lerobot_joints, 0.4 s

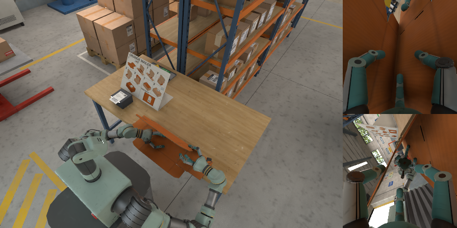R joints 23 39 -13 96 -83 84 -37, 480 -158 889, 13 99 -9, -81 6 -58, 73, tips 0 -44 147, 39 23 146, -39 22 146. L joints 26 36 -41 122 -144 45 -133, 496 27 835, 55 -78 -30, -79 -37 -49, 74, tips 0 45 147, 39 -22 147, -39 -22 147. Torso joints 266. Base. Camera -48 -450 1952, 51 39 -76, 62 -78 1
{"right_j1.pos": 23.5, "right_j2.pos": 38.9, "right_j3.pos": -13.2, "right_j4.pos": 96.5, "right_j5.pos": -83.4, "right_j6.pos": 83.5, "right_j7.pos": -36.7, "right_grip.pos": 51, "right_thumb_x.pos": 0.0, "right_thumb_y.pos": -44.2, "right_thumb_z.pos": 146.7, "right_index_x.pos": 38.9, "right_index_y.pos": 22.7, "right_index_z.pos": 146.3, "right_middle_x.pos": -38.7, "right_middle_y.pos": 22.1, "right_middle_z.pos": 146.4, "left_j1.pos": 25.6, "left_j2.pos": 36.1, "left_j3.pos": -40.9, "left_j4.pos": 121.9, "left_j5.pos": -144.4, "left_j6.pos": 45.4, "left_j7.pos": -132.5, "left_grip.pos": 52, "left_thumb_x.pos": 0.0, "left_thumb_y.pos": 44.8, "left_thumb_z.pos": 146.7, "left_index_x.pos": 38.6, "left_index_y.pos": -22.5, "left_index_z.pos": 146.5, "left_middle_x.pos": -38.9, "left_middle_y.pos": -22.4, "left_middle_z.pos": 146.9, "t1.pos": 266.1, "forward.pos": 0.0, "left.pos": 0.0, "turn_left.pos": 0.0}

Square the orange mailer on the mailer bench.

{"right_j1.pos": 33.9, "right_j2.pos": 37.8, "right_j3.pos": -18.1, "right_j4.pos": 87.3, "right_j5.pos": -82.6, "right_j6.pos": 89.0, "right_j7.pos": -20.3, "right_grip.pos": 51, "right_thumb_x.pos": 0.0, "right_thumb_y.pos": -42.3, "right_thumb_z.pos": 146.3, "right_index_x.pos": 38.8, "right_index_y.pos": 23.0, "right_index_z.pos": 146.4, "right_middle_x.pos": -39.0, "right_middle_y.pos": 22.2, "right_middle_z.pos": 146.4, "left_j1.pos": 25.1, "left_j2.pos": 36.1, "left_j3.pos": -41.0, "left_j4.pos": 121.3, "left_j5.pos": -144.0, "left_j6.pos": 44.9, "left_j7.pos": -132.6, "left_grip.pos": 58, "left_thumb_x.pos": 0.0, "left_thumb_y.pos": 48.6, "left_thumb_z.pos": 146.8, "left_index_x.pos": 39.0, "left_index_y.pos": -22.9, "left_index_z.pos": 146.6, "left_middle_x.pos": -49.5, "left_middle_y.pos": -22.1, "left_middle_z.pos": 146.7, "t1.pos": 266.0, "forward.pos": -0.1, "left.pos": 0.0, "turn_left.pos": 0.0}
